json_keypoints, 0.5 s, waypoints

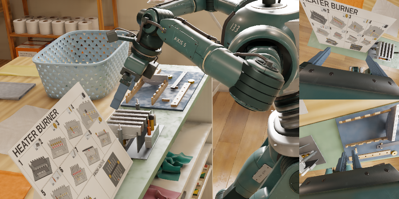R 442 -284 134, 0 0 -100, -10 -99 0, 17. L 386 336 313, 47 -3 -88, -7 -100 -1, 110. Base. Camera 88 1441 792, 19 -90 -40, -98 -18 -5
{"right": {"points": [441.4, -284.3, 253.9, 443.5, -265.3, 134.0, 439.6, -302.2, 133.9]}, "left": {"points": [330.0, 339.4, 418.5, 381.7, 271.3, 312.2, 390.8, 401.0, 312.9]}, "base": [0.0, 0.0, 0.000]}

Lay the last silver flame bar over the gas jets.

{"right": {"points": [443.0, -446.7, 220.7, 445.0, -428.5, 100.7, 440.5, -465.3, 100.8]}, "left": {"points": [330.0, 339.4, 418.8, 381.8, 271.4, 312.4, 390.8, 401.1, 313.3]}}
